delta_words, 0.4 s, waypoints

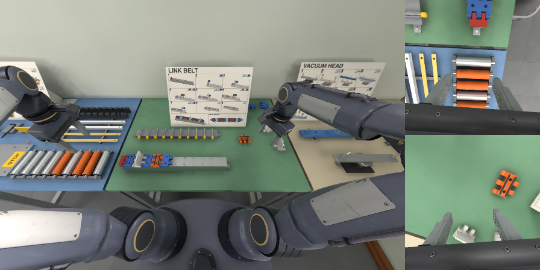R 281 481 352, 0 100 0, -47 0 88, 67. L -438 400 274, 0 100 0, -4 0 -100, 67. Base. Head 0 53. Camera 591, 0 80 60, 100 0 0

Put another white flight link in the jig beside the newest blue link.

R right 98 down 24 away 21 cw 34 L tipaway 0 B500500500 E501499
